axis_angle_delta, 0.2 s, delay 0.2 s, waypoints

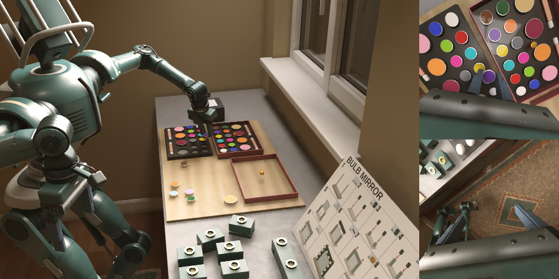R 321 -451 319, 0 0 -100, 0 -100 0, 110. L 383 454 71, 8 23 -97, 94 -34 0, 28. Base. Camera 754 -1053 878, -20 86 -48, 98 21 -3

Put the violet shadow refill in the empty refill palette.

right position: 0.0 0.0 0.0
left position: -0.5 -2.4 -0.6; rotation: 0.00 0.00 -1.00 5.0; gripper: 2.6
base: 0.0 0.0 0.0
